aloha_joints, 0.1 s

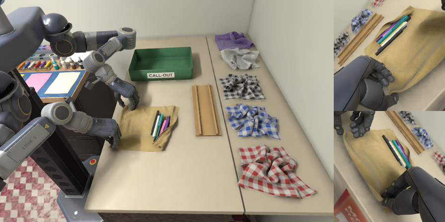R joints 76 83 -95 142 56 -65 47, 332 -161 31, 0 0 -100, 91 42 0, 0, tips 15 41 125, 22 52 126, 5 49 125, -13 47 122, -28 49 109. L joints 29 77 -92 130 41 -92 83, 358 35 19, 0 0 -100, -96 26 0, 22, tips 15 -28 124, 21 -66 125, 4 -65 125, -12 -64 122, -28 -66 109. Torso joints 561. Base. Camera 602 -637 641, -7 71 -70, 100 4 -7
[0.503, 1.343, -1.614, 2.271, 0.724, -1.614, 1.441, 0.23, 0.015, -0.028, 0.124, 0.021, -0.066, 0.125, 0.004, -0.065, 0.125, -0.012, -0.064, 0.122, -0.028, -0.066, 0.109, 1.330, 1.457, -1.654, 2.487, 0.979, -1.138, 0.821, 0.00, 0.015, 0.041, 0.125, 0.022, 0.052, 0.126, 0.005, 0.049, 0.125, -0.013, 0.047, 0.122, -0.028, 0.049, 0.109, 0.561, 0.000, 0.000, 0.000]

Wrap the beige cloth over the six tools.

[0.503, 1.342, -1.614, 2.271, 0.724, -1.613, 1.441, 0.19, 0.015, -0.033, 0.123, 0.021, -0.065, 0.125, 0.004, -0.064, 0.125, -0.012, -0.061, 0.122, -0.028, -0.062, 0.109, 1.329, 1.456, -1.654, 2.487, 0.979, -1.138, 0.821, 0.00, 0.021, 0.080, 0.101, 0.019, 0.027, 0.114, 0.005, 0.041, 0.120, -0.013, 0.047, 0.122, -0.027, 0.049, 0.110, 0.561, 0.000, 0.000, 0.000]
